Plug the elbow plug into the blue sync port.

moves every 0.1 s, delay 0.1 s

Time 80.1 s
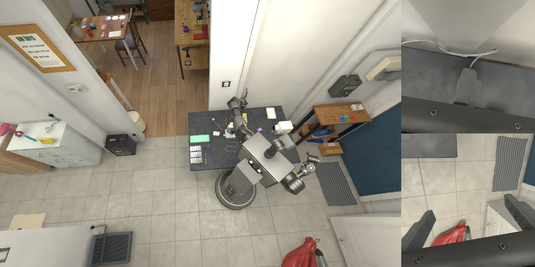C564 R752919358533595502590468529110e682898312 L602938543499591541600500502000e565831489

L503486465
L503487466
L502490473e490491500
L501493481e494494500
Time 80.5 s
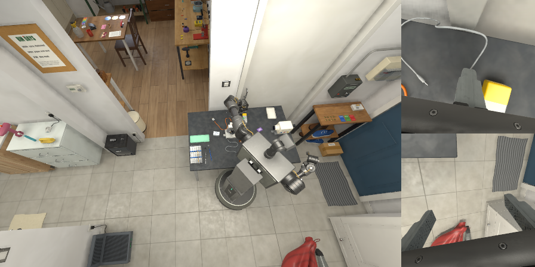C564 R752919358533595502590468529110e682898312 L603933529499591541600500502000e559827489

L501496490e497497500
Le499499500
hold
hold
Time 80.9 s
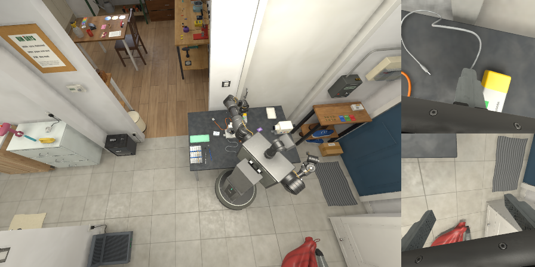C564 R752919358533595502590468529110e682898312 L603932526499591541600500502000e558826489

hold
hold
hold
R500500500500500500460 L500498499
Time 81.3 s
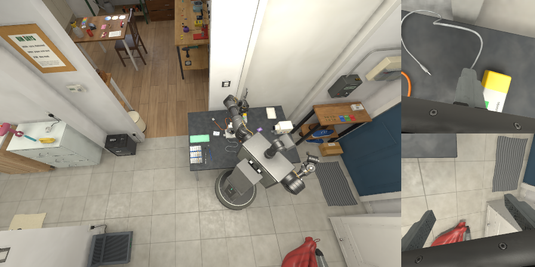C564 R752919358533595502590468529110e682898312 L603932526499591541600500502000e558826489

R500500500500500500460 L501489497499502501500
R500500500500500500460 L502476493497504501500
L504462489496506502500
R500499499500500500460 L504452486495507503500e488475501
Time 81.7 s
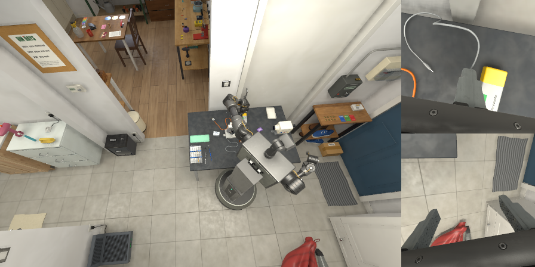C564 R752919358533595501590468529080e682898312 L604923524500593537600502497000e555822489

R500500499500500500460 L505447485494508503500
R500500500500500500460 L504446485493508504500
R500500500500500500460 L505445485493508504500
Re500499500 L506446484493508504500e501475501
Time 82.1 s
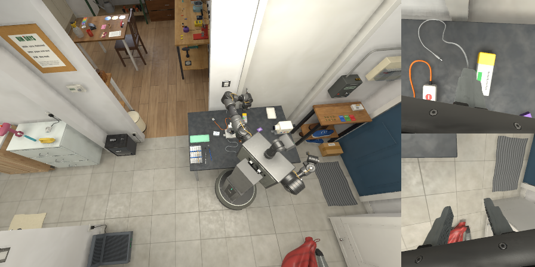C564 R752919358533595501590468529036e682898312 L606900518499596529599505485000e551812489

L508446481493509504500e508470501
R499499501501499500500 L511448478492510505500e511463501
R491497507502496499500 L515451474492511505500e519457500
R481494515503492497500 L517453471491511506500e523452498
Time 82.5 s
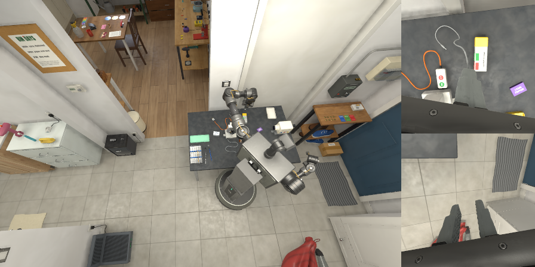C564 R750919359533594503590468530025e680898313 L610879509497598520595509470000e554798489

R471491525505487495500 L519456467491511506500e527451496
R464489531507484495500 L522459465490512506500e530455494
R459486534508482494500 L525463462490512505500e534453490
R458486535508481494500 L527465460490513506500e537450485
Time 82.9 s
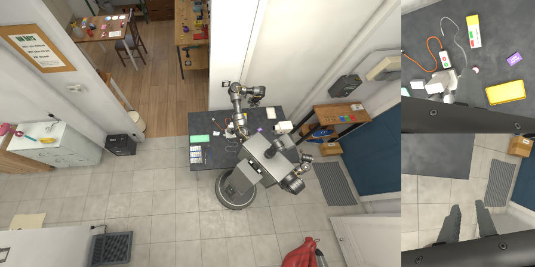C564 R736914371538590519578458545025e669900315 L619862494492599508588511453000e566778486

R459486535508481494500 L528468460490513506500e538459485
R458486535508481495500 L530472458489513506500e540465484
R457486535508482494500 L531483456488513506500e543473484
R456486536508481494500 L532495454488514506500e547483486
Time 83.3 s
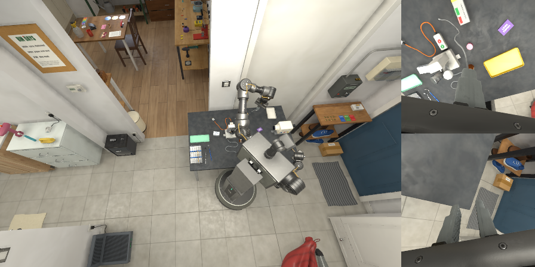C564 R719908386538584539560445559025e659901317 L630851477484599496576510436000e583763479

R457486535508481494500e493503493 L532510454489514505500e549498491
R457486536508481495500e499502492 L531521456490513505500e549510495
R457487535508481494500e504502495 L530530461491511505500e549522498
R456486535508481494500e510500499 L528536467492510504500
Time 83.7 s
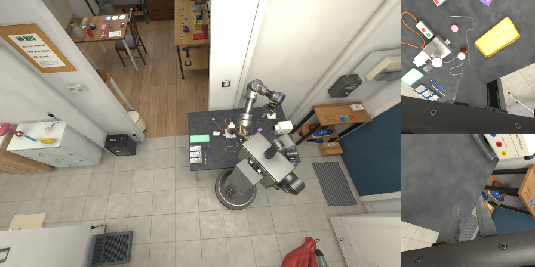C564 R701902401532575558537434565025e658902314 L643858459474596487562506422000e604766476

R456485535508481494500e523498499 L526542474493508503500
R455485536509481494500e540493500 L524547480494506502500
R455485535509481495500e558487504 L521551488496504501500e534542500
R455487534508481495500e564480509 L519553495498503500500e527547501
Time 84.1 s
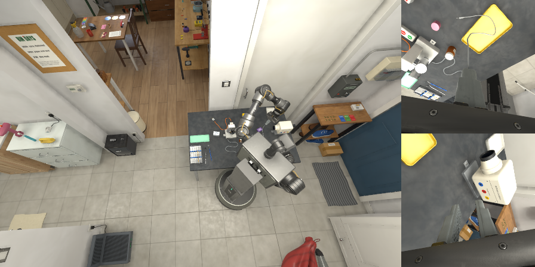C564 R682895416521565573512424564025e676899314 L652877450468593482554502416000e621780474

R455488534507481494500e555476515 L517552498498502500500
R455489534508481494500e539477521 L515550498499502500500
R459489533508481495500e523482523 L511538499e516533496
R464492531508481495500e512486522 L507525499500501499500e508528499
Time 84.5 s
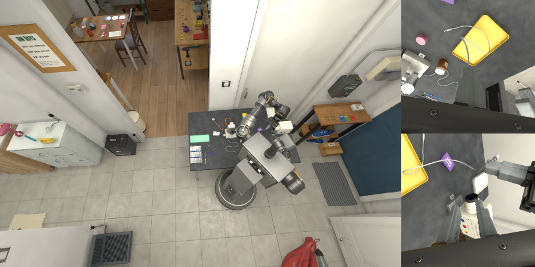C564 R664890431505555583489418556025e693890323 L659897449467592481552501415000e631797472

R477499526507484495500e508489515 L504512500e503516500
R489505521505488496500e507493507
R498505512503494498500e505496503 L500500500500500500500
hold
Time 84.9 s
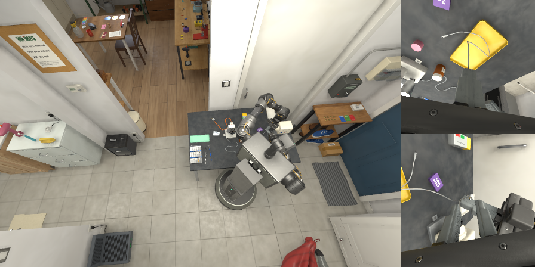C564 R657891440493549587475415546025e695887327 L660900449468593481551500414000e631801472

hold
hold
hold
L500500500
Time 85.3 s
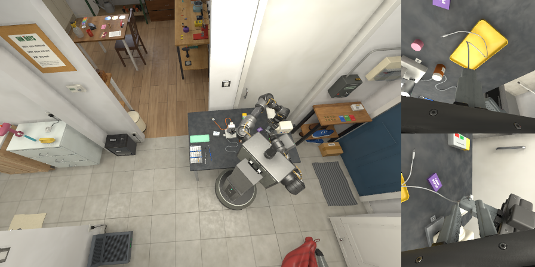C564 R657891439493549587475415546025e696887327 L660900449467593481551500414000e631801472

hold
hold
hold
hold
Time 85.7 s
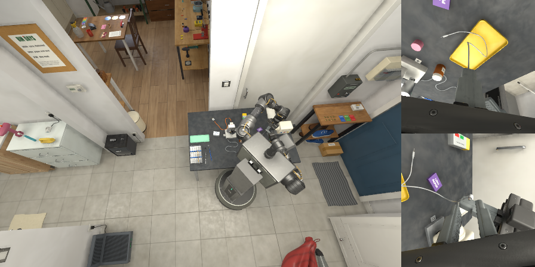C564 R658891439493549587475415546025e696887327 L660900449467593481551500414000e632801472

hold
hold
hold
hold
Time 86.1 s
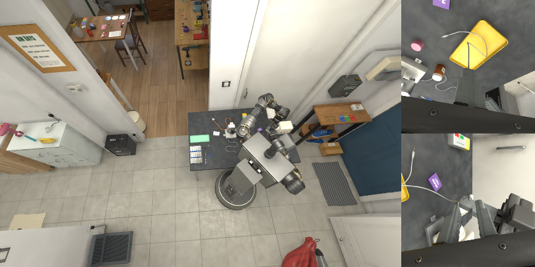C564 R658891440493549587475415546025e696887327 L660900449467593481551500414000e632801472

hold
hold
hold
hold
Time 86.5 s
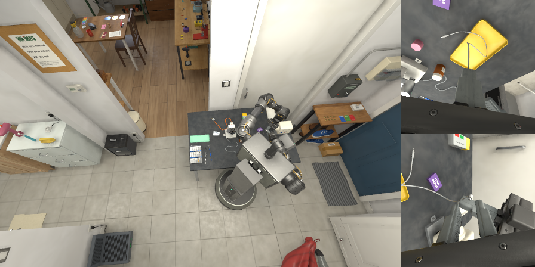C564 R658891440493549587475415546025e696887327 L660900449467593481551500414000e632801472

hold
hold
hold
hold
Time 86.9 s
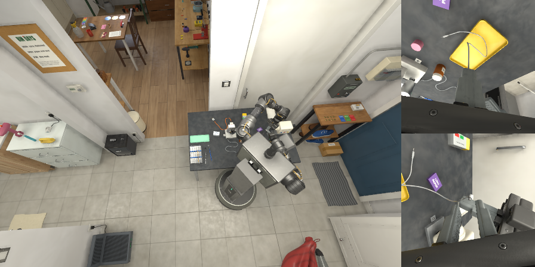C564 R658891439493549587475415546025e696887327 L660900449467593481551500414000e632801472

hold
hold
hold
hold
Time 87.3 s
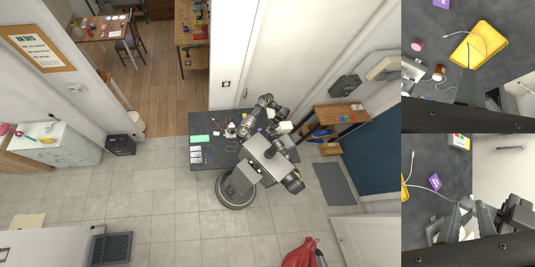C564 R658891440493549587475415546025e696887327 L660900449467593481551500414000e632801472

hold
hold
R501494490502495495500
R502488480503491489500
